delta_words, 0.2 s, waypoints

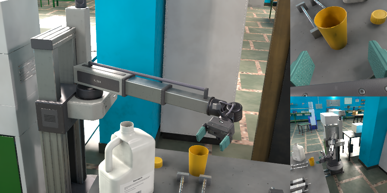R 268 686 1177, -62 36 -70, -75 0 66, 94. Base. Camera 773, 1 39 92, 100 -2 0

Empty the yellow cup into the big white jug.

R down 26 tipaway 0 B500500500
